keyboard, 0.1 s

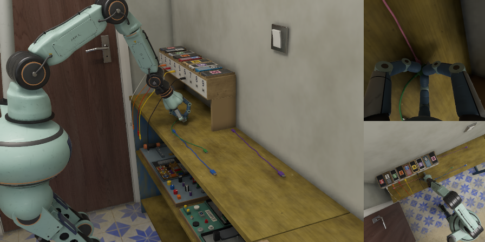R -17 684 1748, 48 84 24, 77 -27 -58, 9, tips 0 -16 132, 4 2 131, -14 8 133. Base. Camera 1460, -2 37 93, 100 5 0

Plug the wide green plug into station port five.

> d1 x4
